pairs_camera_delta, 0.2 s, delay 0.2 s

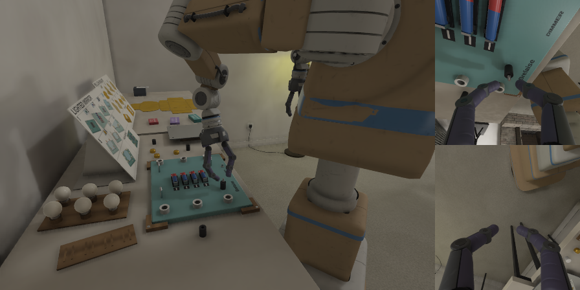R 336 -144 997, -1 92 39, -78 23 -58, 29, tips 0 -23 146, 0 23 147. L 15 91 694, 20 98 10, 81 -22 54, 26, tips 0 22 146, 0 -21 146. Base. Camera 425, 1 -92 -39

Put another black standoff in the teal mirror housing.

R: position x=+0 y=+0 z=-1 grip=-1 thumb thumb_x=+0 thumb_y=+0 thumb_z=+0 index index_x=+0 index_y=+0 index_z=+0 | L: position x=-25 y=+9 z=-86 rotation rx=+3.6 ry=-1.0 rz=+1.9 grip=+4 thumb thumb_x=+0 thumb_y=+2 thumb_z=+0 index index_x=+0 index_y=-2 index_z=+1 | base forward=+0 left=+0 turn_left=+0.0
